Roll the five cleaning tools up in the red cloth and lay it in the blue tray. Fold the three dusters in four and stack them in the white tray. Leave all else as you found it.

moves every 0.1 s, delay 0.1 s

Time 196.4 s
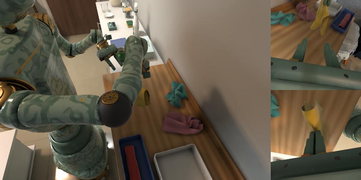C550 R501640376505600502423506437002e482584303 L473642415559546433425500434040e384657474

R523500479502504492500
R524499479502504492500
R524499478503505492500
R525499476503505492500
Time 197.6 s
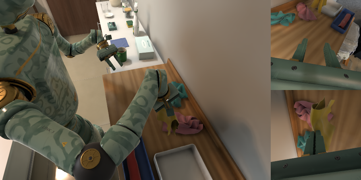C550 R536640339541591511419541459002e471592272 L473642415559546434425500434040e384657474

R531502458505505492500 L502501500502495504500
R530502459505506492500 L503502501503495504500
R529502461505506492500 L504502501503495503500
R527502464505506492500 L505502500502495503500
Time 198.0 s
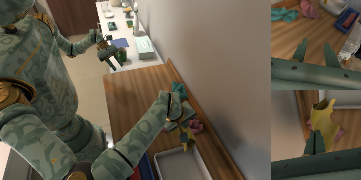C550 R548641323550585514421552468002e467595266 L474643415561551439430498429040e387656474

R525503468505506492500 L506503500502495503500
R523503473505506492500 L507503500502495504500
R521505477504504493500 L508503499502495504500
R520506480502502494500 L508504499503495503500
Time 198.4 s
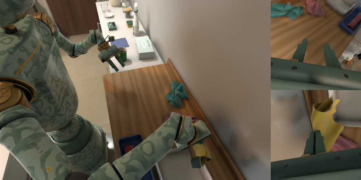C550 R559642308561578515425563479002e464599263 L477644415562556445436497424040e391656473

R519509483502501495500 L509505499502494503500
R517512485502500496500 L510505499502494504497
R513512489502500496500 L511505499502495504500
R508513494502501496500 L511505499502495504500
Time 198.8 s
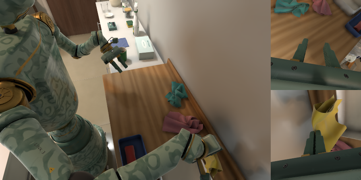C550 R568646299567573516430569482002e464602264 L481647414563561453442496418037e397657471

R503515498501501497500 L512506499503495503500
R498516499 L513506498503495503500
R496516499 L513506498502495503500
R494516499 L514506498502495504500
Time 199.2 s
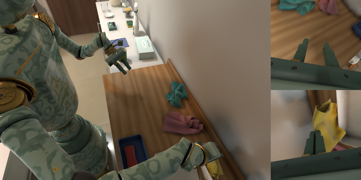C550 R570653297570570517432572484002e464605264 L487649414563566460449497414037e404657467

R491514499 L515506498502495504500e516501487
R488511498e493500492 L515507497502495503500
R484510496e491498489 L516507498503495503500
R481509495 L516507498503495503500
